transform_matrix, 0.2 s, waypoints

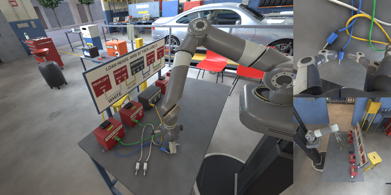R 441 244 17, 1 -10 -100, 55 -83 9, 25, tips 0 -25 158, 30 125 157, 0 23 160, -30 125 157. Base. Camera 286 685 679, 44 -69 -58, -87 -49 -8
matrix: 0.837 0.548 0.007 0.441 0.546 -0.832 -0.098 0.244 -0.048 0.086 -0.995 0.017; gripper: 0.025; thumb: 0.000 -0.025 0.158; index: 0.030 0.125 0.157; middle: 0.000 0.023 0.160; ring: -0.030 0.125 0.157
base: 0.000 0.000 0.000

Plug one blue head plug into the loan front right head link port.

matrix: 0.837 0.548 0.007 0.437 0.546 -0.832 -0.100 0.241 -0.049 0.087 -0.995 0.009; index: 0.030 0.124 0.157
